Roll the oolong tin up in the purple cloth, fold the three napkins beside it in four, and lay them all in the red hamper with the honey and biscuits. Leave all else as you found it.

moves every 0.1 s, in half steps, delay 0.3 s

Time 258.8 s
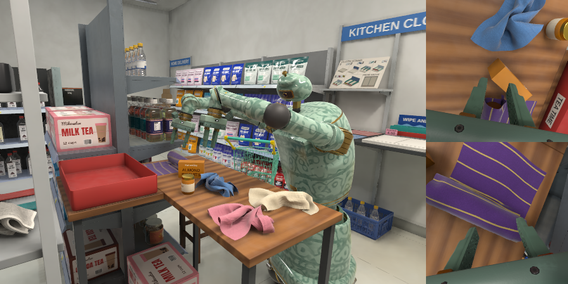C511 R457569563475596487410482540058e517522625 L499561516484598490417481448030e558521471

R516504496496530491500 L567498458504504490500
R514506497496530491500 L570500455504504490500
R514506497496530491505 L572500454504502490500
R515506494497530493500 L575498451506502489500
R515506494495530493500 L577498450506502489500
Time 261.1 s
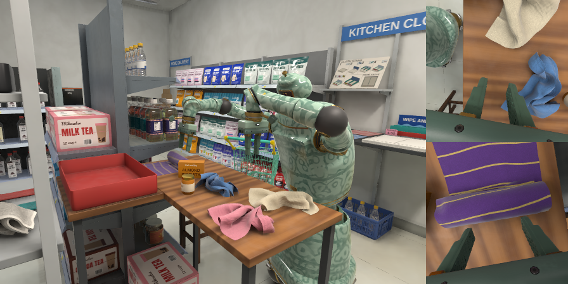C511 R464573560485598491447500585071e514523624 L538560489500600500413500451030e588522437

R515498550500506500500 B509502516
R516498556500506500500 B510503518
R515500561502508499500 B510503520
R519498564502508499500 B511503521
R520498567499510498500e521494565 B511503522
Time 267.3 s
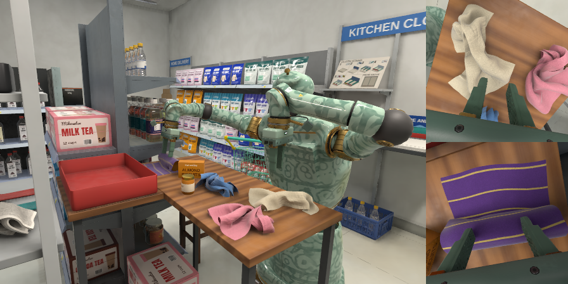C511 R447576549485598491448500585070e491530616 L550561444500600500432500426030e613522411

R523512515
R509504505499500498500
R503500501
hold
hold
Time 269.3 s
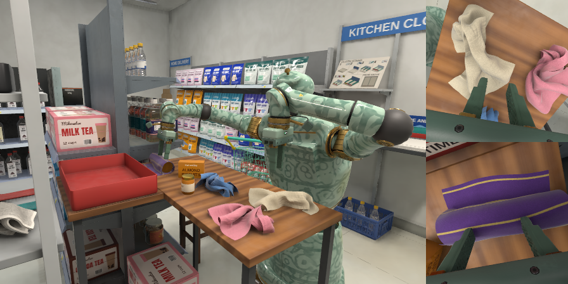C511 R440579545485599491449500586070e488530610 L550561444500600500432500426030e613522411

R480498487
R480500487
R478502489
R483502490
R486504493
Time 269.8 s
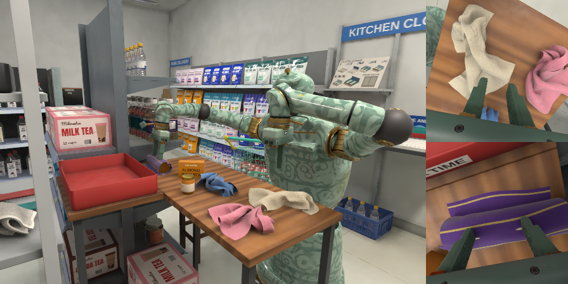C511 R434578541485599491449500586070e486529603 L550561444500600500432500426030e613522411

R489504494
R491504495
hold
R498502501
R500496500
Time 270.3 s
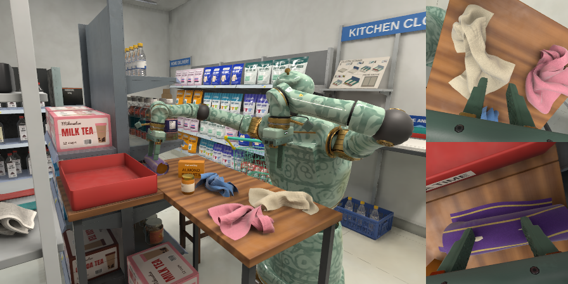C511 R430579538486598490449501586070e485530599 L550561444500600500432500426030e613522411

R500490500
R498482501
R503482501
R519490510
R534500521
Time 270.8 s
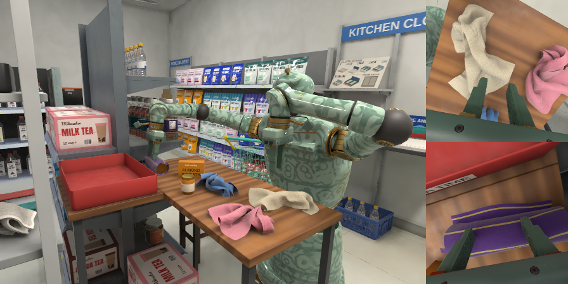C511 R429578538485598491449501586070e485529598 L550561444500600500432500426030e613522411

R541502527
R540502525
R526500516
R511500506
hold
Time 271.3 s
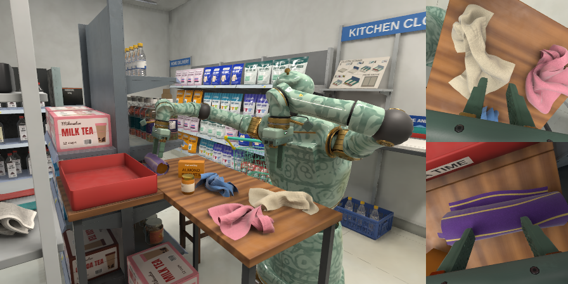C511 R437576543485598491449500586070e487529607 L550560444500600500432500426030e613522411

hold
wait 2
R500498500
R497498499
hold
hold
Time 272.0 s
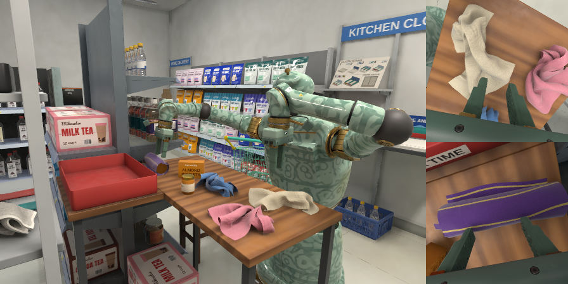C511 R438577543485598491449500586070e487529608 L550561444500600500432500426030e613522411

hold
R503504501
R503510501
R500512500
R497510499
R491504495
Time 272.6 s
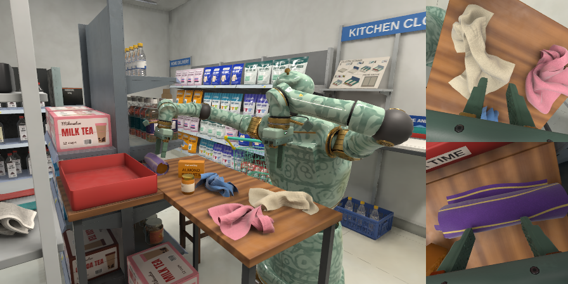C511 R438577543485598491449500586070e487529607 L550561444500600500432500426030e613522411

R486500491
R480500487
R478498487
R477498485
R477500485
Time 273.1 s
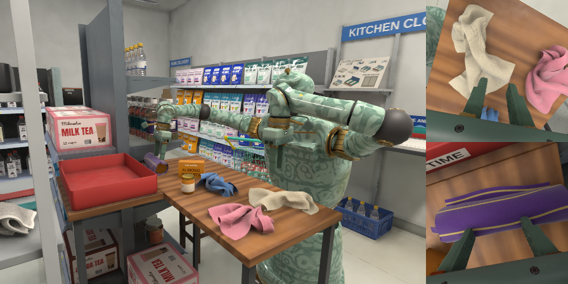C511 R435579542485598491449500586070e486530604 L550560444500600500432500426030e613522411

R477500485
R478498487
R483498490
R488500492
R490500496
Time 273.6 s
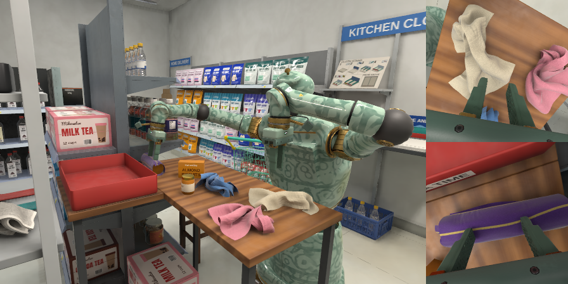C511 R430578538485599491449500586070e484530598 L550561444500600500432500426030e613522411

R492500497
R495500498
R497498499
R500492500
R501486502
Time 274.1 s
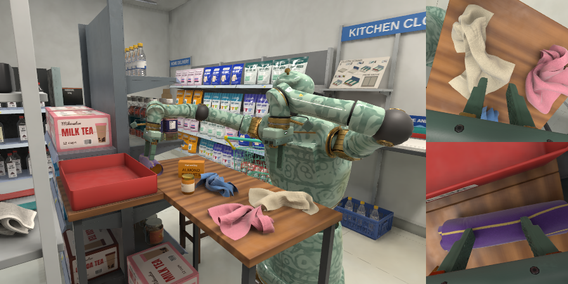C511 R426578536485599491449500586070e484530594 L550561444500600500432500426030e613522411

R501480502
R503478501
R511474500
R517468500
R520464503
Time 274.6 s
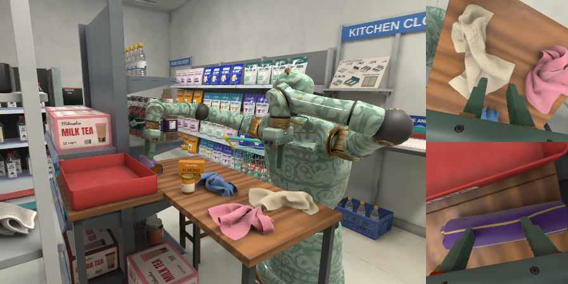C511 R426575536485598491449500586070e484528593 L550561444500600500432500426030e613522411

R520466503
R513478501
hold
R502500499502500499500
hold
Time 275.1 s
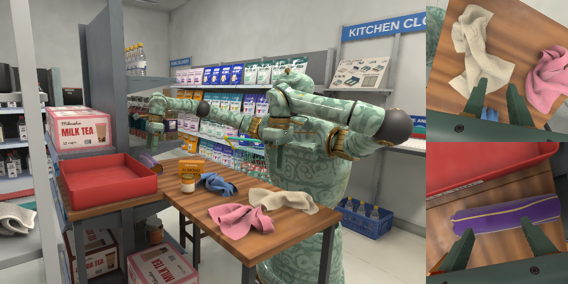C511 R430567536485598491449500586070e485524595 L550561444500600500432500426030e613522411

hold
R538492483500502500496 L496512474500512500497
R575488462499504498491 L490524448500524500500
R591486453501504497500 L488530436500528500500
R590488456502504495496e505480491 L487526441498526501500
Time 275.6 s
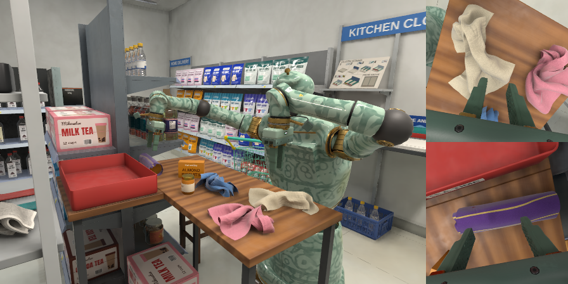C511 R430567536485599491449500586070e485524594 L550561444500600500432500426030e613522411

R590490456 L492516464498516501500
R590490456500504496496
R591494457500504496500 L502500499
R589496458500504496496 L500498500500500500500
R588496456500504496500
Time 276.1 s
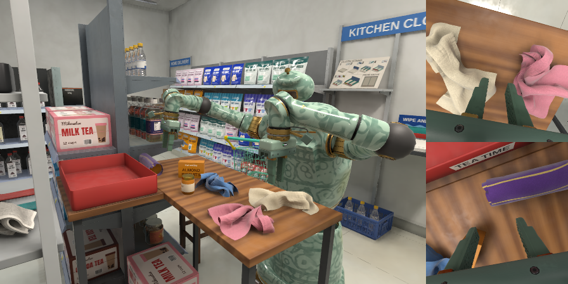C511 R451564524487599493451500587057e487520594 L547567431500600500419500442027e614530408

R588496456500504496495
R589496458500502496500
R587498459500502496496
R585500460502504495500
R586500462502504495500
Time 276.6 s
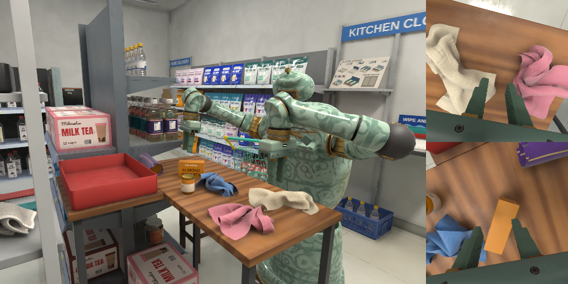C511 R477563511490599494455501589044e487518585 L547567430500600500418500442027e614530408

R588500461500504496500
R590502460501504497495
R593506459501504497500
R598510459502504495500
R600514458502504495500e521502429
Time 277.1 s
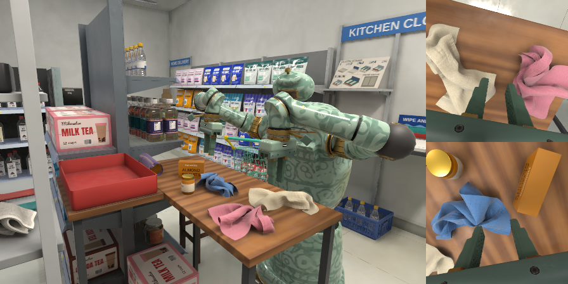C511 R498563501493600496458501591040e488516574 L547567430500600500418500442027e614530408

R598516459500504496496e525502428
R594520460500504496500
R591522464500504496500
R581524466500504496500
R572526469501504497495
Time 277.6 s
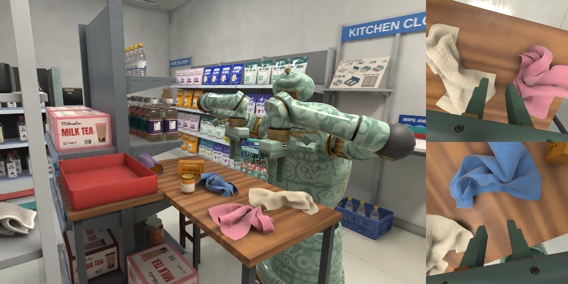C511 R524567489496600498462500592031e493516555 L547567430500600500418500442027e614530408

R560528472501504497500
R549528476500504496500
R538534483
R529540486
R523548489
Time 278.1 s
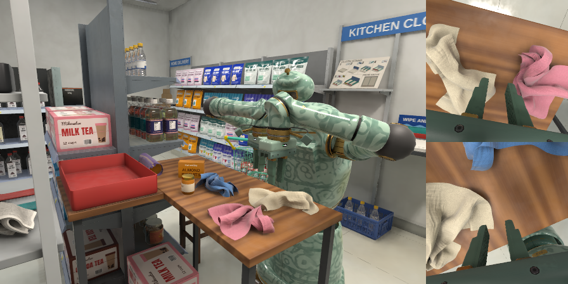C511 R545574480498600500465500594026e501520537 L547567430500600500418500442027e614530408

R516550491
R509532496
R502510499
hold
hold
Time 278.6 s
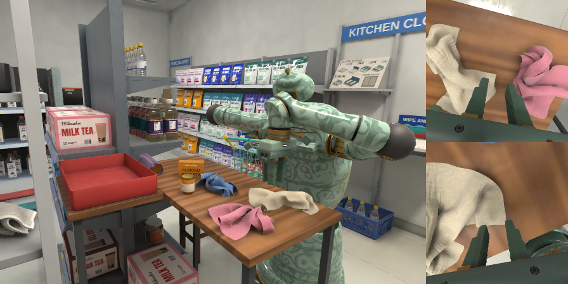C511 R552585476500600500467500594026e504527530 L547567430500600500418500442027e614530408

R502510499
R502522499
R502522499
R500518500
R500514500
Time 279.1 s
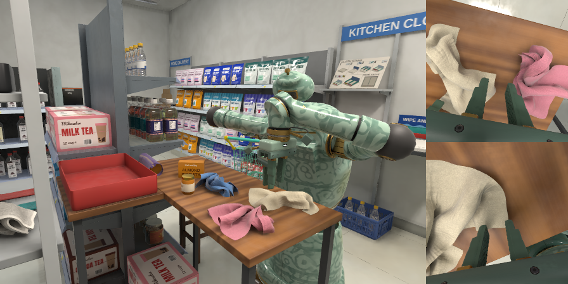C511 R552588476500600500467500594026e504529530 L547567430500600500418500442027e614530408

R500510500
R503506501
R501506502
hold
hold
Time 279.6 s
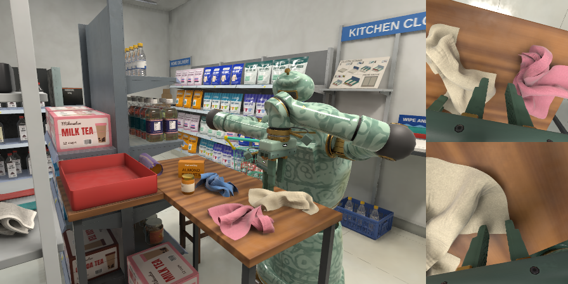C511 R552592476500600500467500594026e504532529 L547567430500600500418500442027e614530408

R502506499502500499495
R503504497502500499490
R503504497
R503504497500500500497
R503504497
R502504495500500500493
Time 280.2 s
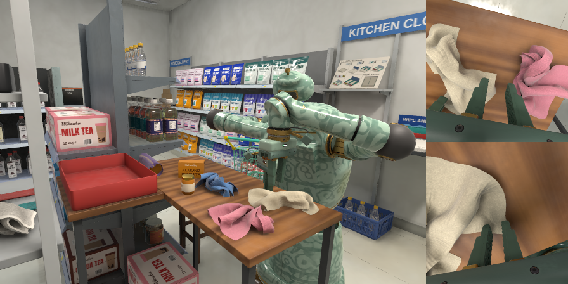C511 R553592475500600500467500594016e504532528 L547567431500600500418500442027e614530408

R503504492500500500493
R503504490500500500495
hold
R501504497
hold
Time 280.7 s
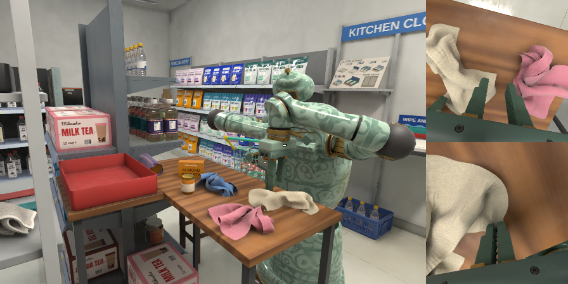C511 R553592474500600500467500594001e505532527 L547567431500600500418500442027e614530408

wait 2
R498486505500490500500 L500510504
R491468510500480500500 L499520509
R487458511500476500500 L497524510
R488460513500476500500 L499522509
R490462513500474500500 L499522509
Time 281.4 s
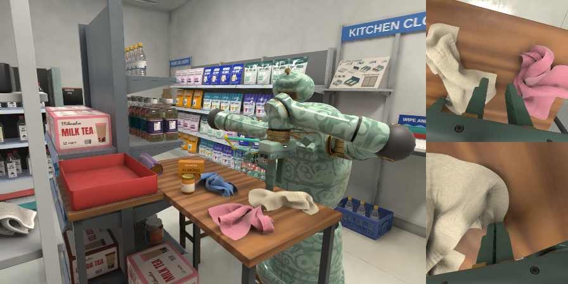C511 R553591474500600500462500593001e505531527 L547569431500600500418500442027e614531408

R489466511500474500500 L499518509
R489468511500472500500 L498516507
R487470511500470500500 L500514506
R487472510501468502500 L500514506
R488474507503468501500 L500514506
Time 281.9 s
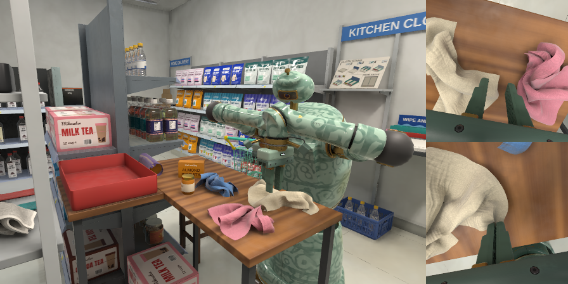C511 R549581477500600500441500581001e504524532 L546575433500600500418500442027e613534407

R488474507502468499500 L500512506
R485474506500466500500 L500512506
R483474507500466500500 L500512506
R485476506500468500500 L501510504
R485478506500468500500 L501510504
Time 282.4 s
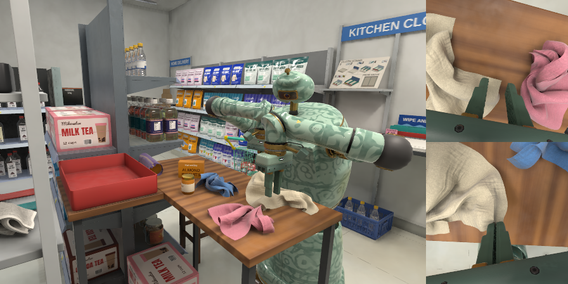C511 R545573479500600500418500557001e503517537 L546579435500600500418500442027e612537407

R485480506500466500500 L501508504
R484482504500466500500 L501506504
R484482502500468500500 L501506504
R482484503500468500500 L501506504
R484488502500470500500 L501504504
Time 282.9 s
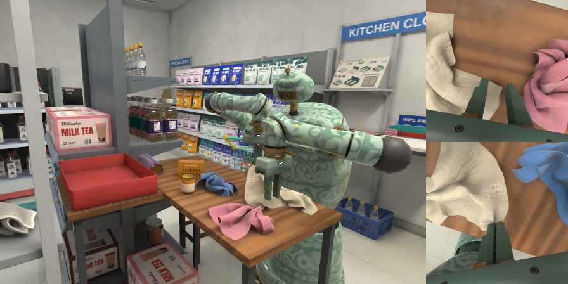C511 R541567480500600500405500532001e502514540 L546581436500600500418500442027e612538407

R490492502500482500500
hold
hold
hold
hold
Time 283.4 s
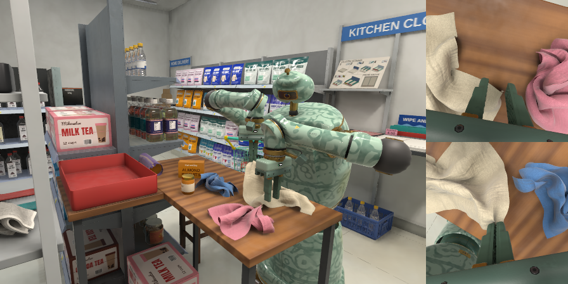C511 R537564480500600500400500509001e501512543 L546583436500600500418500442027e612539407

L491506514
R503500501500498500500 L482512526500500500503
L479516528
L482516524
R500498500 L488516518
L494516511
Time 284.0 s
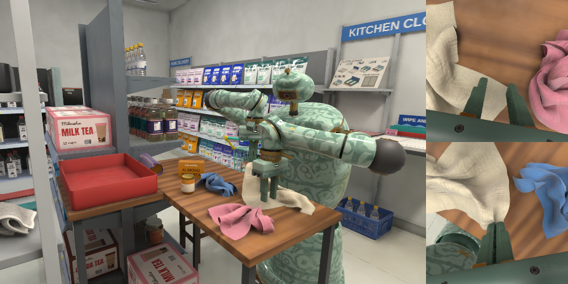C511 R538565480500600500400500508001e501512543 L544585440500600500418500442030e609540407

L497516508
L500514504
L501514502
L502514499
L502512499
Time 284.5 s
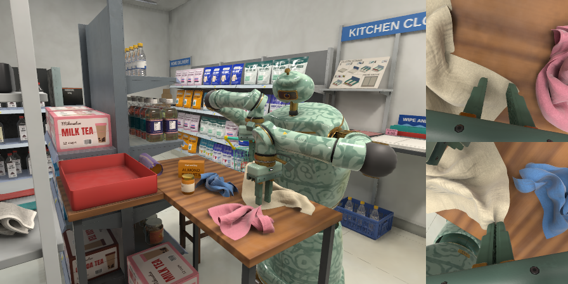C511 R537564480500600500400500508001e501512543 L541590443500600500418500442030e605542408

L500508500
L501506502
L501506502
hold
hold
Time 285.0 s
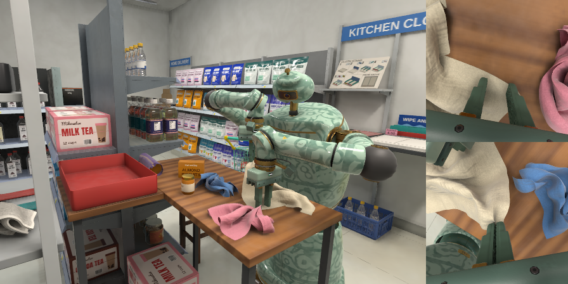C511 R537564480500600500400500508001e501512543 L541593443500600500419500442030e605545408

hold
L500494500
L500488500500502500497
L496488500498512501500
L490494497498522501500
L488498498500528500500
L488500498500528500500
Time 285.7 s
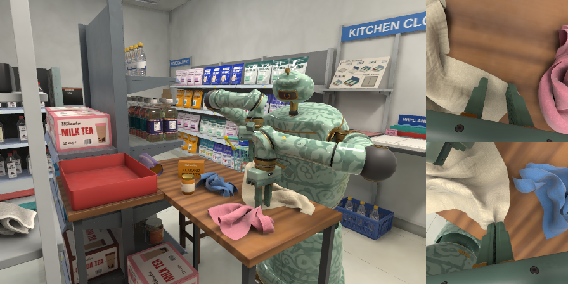C511 R537565480500600500400500508001e501512543 L541592443500600500418500442027e605544408

L488498498500528500500
L488498498500526500500
L493504498500516500500
L500508500
L502508499
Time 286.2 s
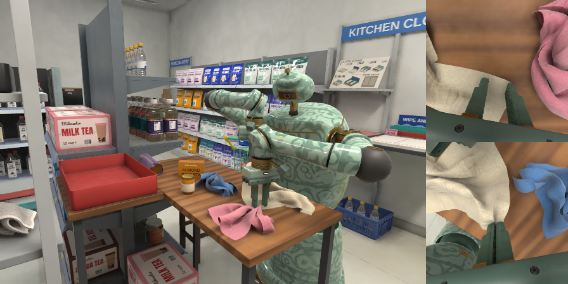C511 R537564480500600500400500508001e501512543 L538591442500600500406500466027e602546409

L500506500
L501504502500500500497
L501502502500500500509
hold
hold
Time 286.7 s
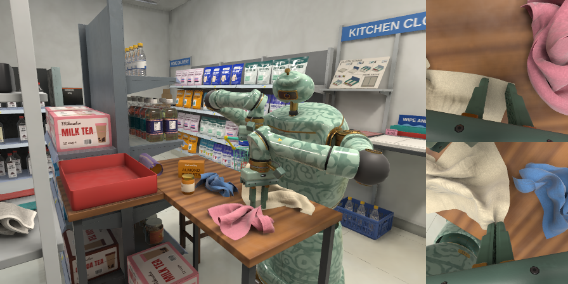C511 R538564480500600500400500508001e501512543 L537593442500600500405500470027e602547409

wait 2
L503502503500500500496
L505502502500500500490
L507502502
L507502502500500500497
L506502504
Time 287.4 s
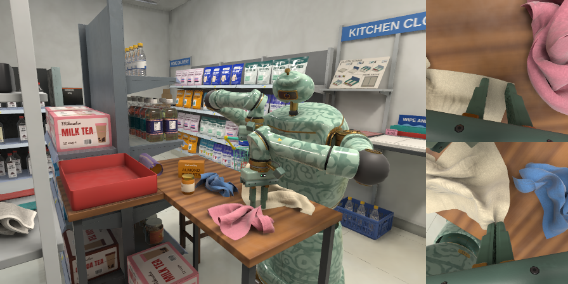C511 R538564480500600500400500508001e501512543 L537593442500600500404500470022e602547409

L506502504500500500494
L510502503500500500494
L512502504500500500495e506508498
hold
hold
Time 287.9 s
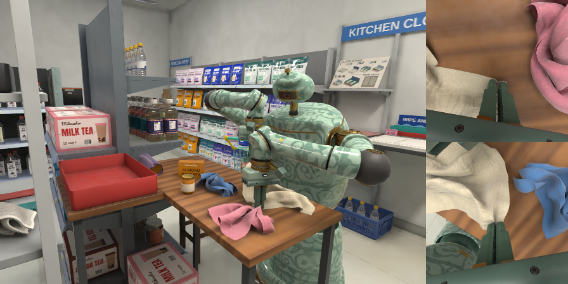C511 R537564480500600500400500508001e501512543 L538593442499600500404499471004e603547409

L503502501
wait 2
R502496499499490503500 L512480493498494501500
R501494497498480505500 L520458486497488503500
R501490497497476508500 L525446481496488506500
R501488497497478508500 L523444482496488506500
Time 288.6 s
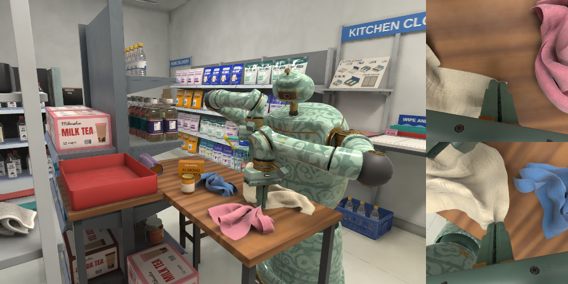C511 R537564480500600500400500507001e502512543 L540593443499600500405499470002e605547408

R503484497497478508500 L524444484496488506500
R502482495495476509500 L524442484497488508500
R502480495496480510500 L524440484496490510500
R500478494494484513500 L525440486492492512500
R499474492493484516500 L525440486493494514500
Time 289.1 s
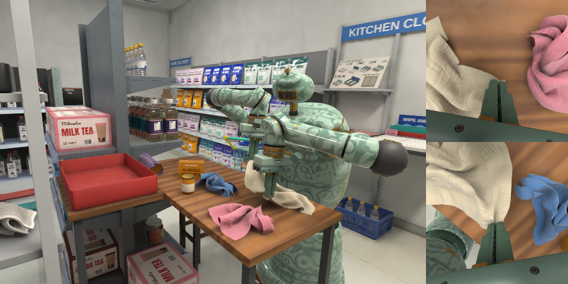C511 R538561479494600496401493486001e504508543 L546578438494600496409492460002e614538407

R501468491494484517500 L525438486493494514500
R501464491496484517500 L525436488493494514500
R500462489496484517500 L525436488491494514500
R502458488493484516500 L526436490491492514500
R501452487493484516500 L528434489493492514500
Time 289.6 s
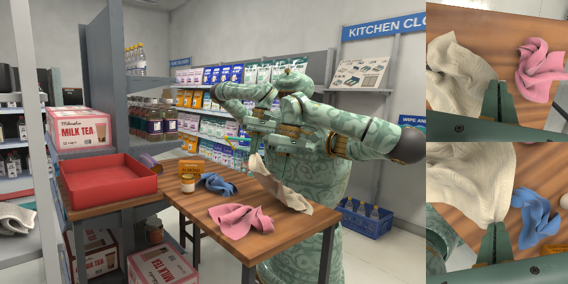C511 R538555477483598490406481473001e508503544 L552564434483598490413480455002e622532407

R501448487494484517500 L529432491493494514500
R502446484494484517500 L529432491493494514500
R502442484494484517500e529476502 L529430491491494514500
R502438484496484517500e520486496 L529430491491494514500
R503436481495484515500e517492493 L529428493493494514500
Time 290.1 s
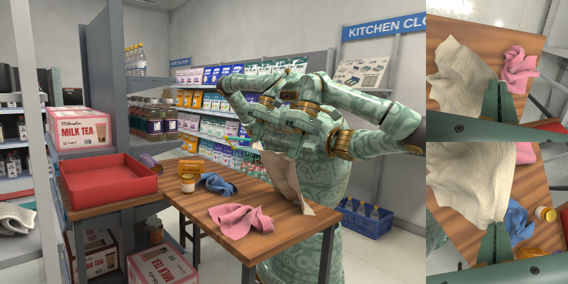C511 R538542473469593481416464459001e517493545 L560544430470593480421464451002e634524409

R503438481495486515500e520490496 L528432495493494514500
R503460490496490510500 L518458497495496509500
hold
L500498500
hold
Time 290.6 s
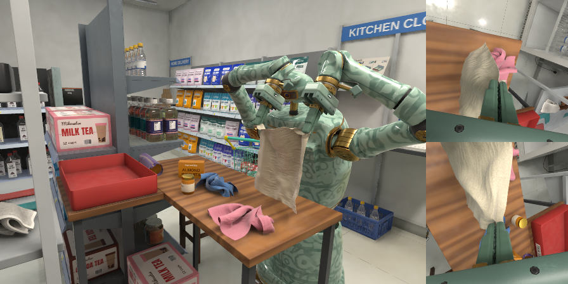C511 R538527469460588473427452451001e522490544 L566528428460587472428451450002e641519411

hold
hold
hold
hold
hold
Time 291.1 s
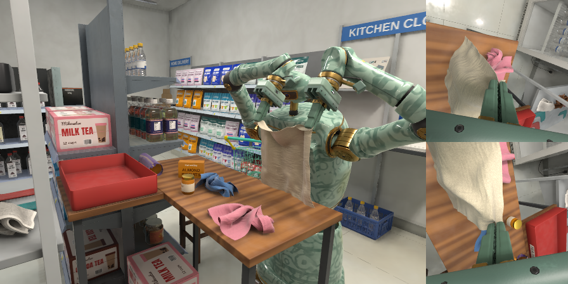C511 R538526469459587471429450450001e522490545 L567526428459587471429450450002e641518412

hold
R500498500
hold
hold
hold
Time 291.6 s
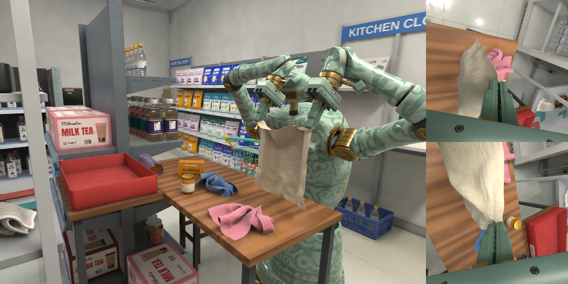C511 R538526469459587471429450450001e522490545 L567526428459587471429450450002e641518412

hold
hold
hold
hold
hold
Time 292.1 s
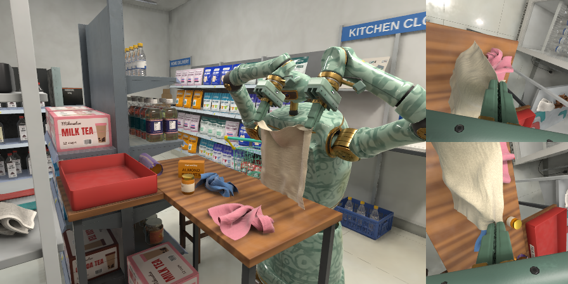C511 R538526469459587471429450450001e522490545 L567526428459587471429450450002e641518412

hold
hold
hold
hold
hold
